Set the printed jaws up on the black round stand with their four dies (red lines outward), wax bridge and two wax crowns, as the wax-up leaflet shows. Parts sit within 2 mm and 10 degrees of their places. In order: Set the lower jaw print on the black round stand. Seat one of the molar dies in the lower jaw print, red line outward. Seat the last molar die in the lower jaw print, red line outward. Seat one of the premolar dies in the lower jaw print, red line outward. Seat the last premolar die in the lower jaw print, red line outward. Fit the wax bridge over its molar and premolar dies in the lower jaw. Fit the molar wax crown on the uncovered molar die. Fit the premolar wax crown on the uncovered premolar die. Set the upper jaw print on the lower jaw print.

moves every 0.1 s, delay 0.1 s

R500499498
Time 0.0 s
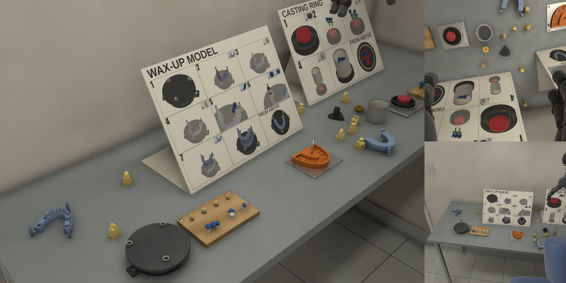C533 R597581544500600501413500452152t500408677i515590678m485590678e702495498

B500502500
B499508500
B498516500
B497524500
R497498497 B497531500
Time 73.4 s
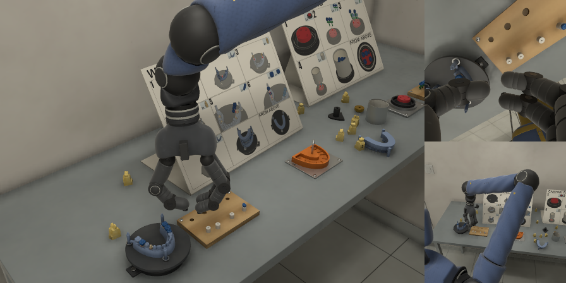C533 R490642415506598481600493497011t500482659i515516660m485516660e591517444

R528499518498526499500
R528499519498526499500
R528501519499526499500
R527504518499526499500e543516513
R525509516498526499500e541519513
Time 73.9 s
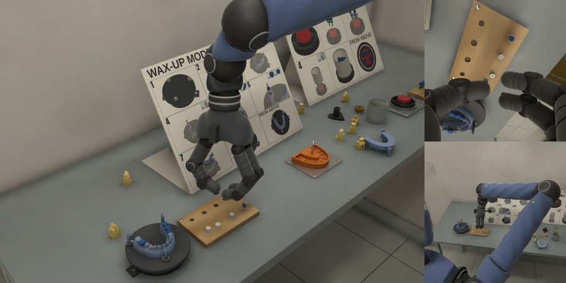C533 R505642426497597477587492452011t500482659i515516660m485516660e615525455

R520513512498526500500e536522513
R512517507499526500500
R505516503499523500500
R502513500499518500500
R501507499500511500500
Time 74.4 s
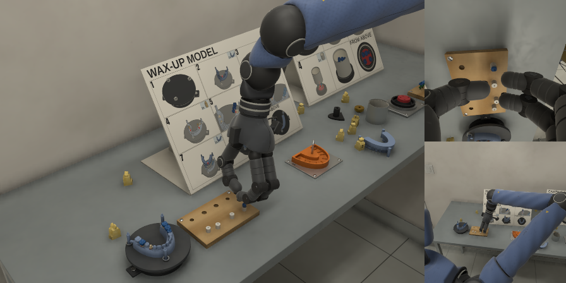C533 R513649432486597478557489419011t500482659i515516660m485516660e631536461

R500503498
R499499498500501500500
hold
hold
R500503499501498500500t500502499i500499499m500499499
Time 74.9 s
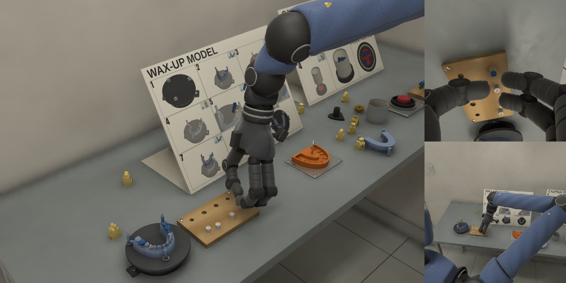C533 R513652432484596479548489413011t500482659i515516660m485516660e633538463

R500506499501496500500t500503498i500498499m500497498
R500508499t500501500i500499500m500499500
R499507499t500502499i500498499m500498499
Rt500504498i500497499m500497499
hold
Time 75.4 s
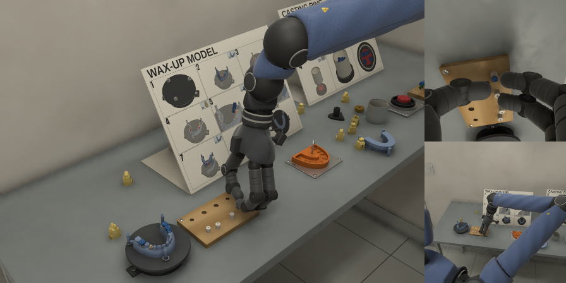C533 R513655432485597479551490415008t500484658i515515659m485514659e632539464

R500499499t500499501i500501501m500501501
hold
hold
hold
Rt500499501
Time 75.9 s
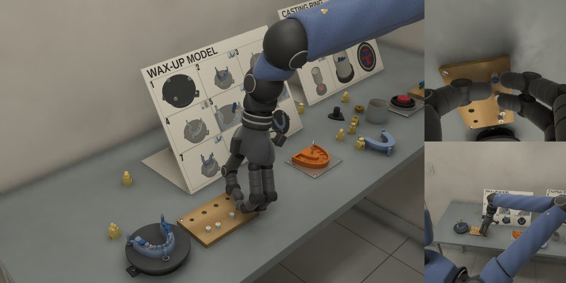C533 R513655432485597479551490415008t500484658i515515660m485514660e632540464

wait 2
Rt500505500i500496500m500495500
hold
Rt500505500i500495500
Rt500504500i500495500m500496500
Rt500500499i500499500m500500499
Ri500499499m500501500
